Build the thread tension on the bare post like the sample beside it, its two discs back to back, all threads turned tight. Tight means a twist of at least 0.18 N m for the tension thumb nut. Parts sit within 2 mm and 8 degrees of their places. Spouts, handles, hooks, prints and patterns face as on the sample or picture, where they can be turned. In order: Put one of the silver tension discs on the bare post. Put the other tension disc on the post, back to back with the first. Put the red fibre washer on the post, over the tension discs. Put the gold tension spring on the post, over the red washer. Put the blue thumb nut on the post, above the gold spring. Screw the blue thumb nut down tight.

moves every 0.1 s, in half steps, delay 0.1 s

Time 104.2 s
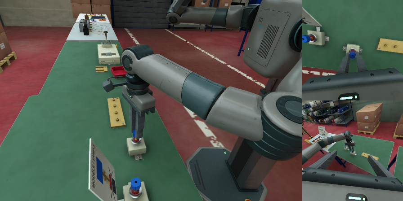C533 R537508443455553428432533566128e540526550 L495605358500600500446500584025e564546310

hold
hold
hold
L504496502
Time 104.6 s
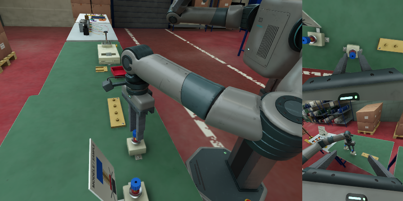C533 R536508443455553428432533566128e540526550 L495605358500600500447500585041e564546310

L504496502500500500500
hold
L503498501
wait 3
L503482501500500500510
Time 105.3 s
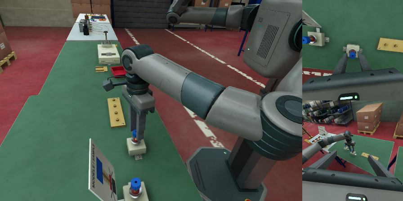C533 R537508443455553428432533566128e540526550 L495605358500600500447500585041e564546310

L503464501
L505438501
L514422503
L529418506e500462488
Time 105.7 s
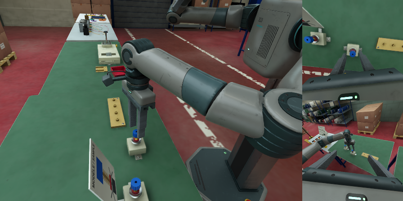C533 R536508443455553428432533566128e540526550 L495598358500600500447500585051e564543309

L545426508e511448475
L555442509e516452472
L556454508e516466476
L550466509
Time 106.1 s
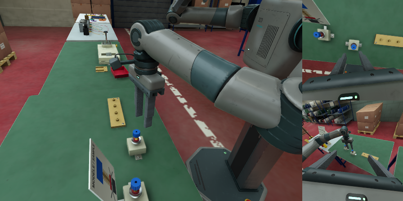C533 R537508443455553428432533566128e540526550 L501589359499600499447500585051e565537306

L541474506
L526484505
hold
hold
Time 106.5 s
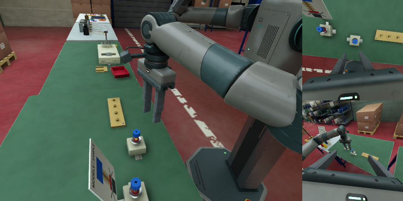C533 R537508443455553428432533566128e540526550 L507585360500600500447500585051e568535303

hold
hold
hold
L503498501
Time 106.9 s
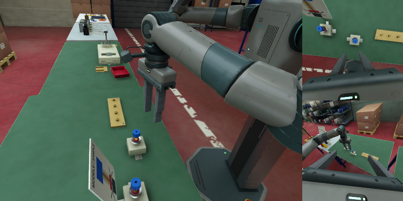C533 R537508443455553428432533566128e540526550 L507585360500600500447500585051e568535303

hold
hold
hold
hold
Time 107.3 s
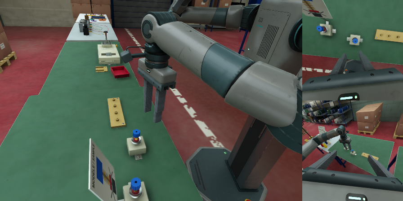C533 R537508443455553428432533566128e540526550 L507585360500600500447500585051e568535303

done
